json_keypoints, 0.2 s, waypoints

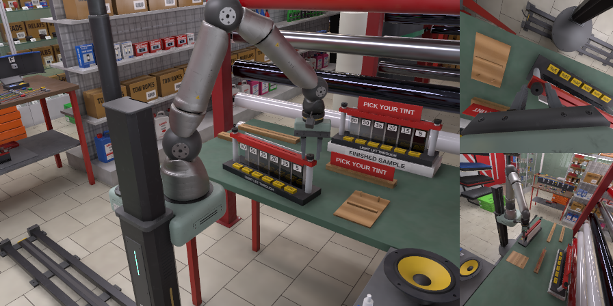R 368 -252 165, 0 0 -100, -45 89 0, 35. Base. Camera -654 -767 715, 69 58 -43, 63 -78 -4
{"arm": {"points": [367.1, -252.7, 285.2, 380.0, -277.1, 165.2, 355.1, -227.5, 165.2]}, "base": [0.0, 0.0, 0.000]}

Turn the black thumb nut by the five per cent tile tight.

{"arm": {"points": [367.5, -252.3, 285.1, 390.5, -267.7, 165.1, 345.0, -236.0, 165.2]}}
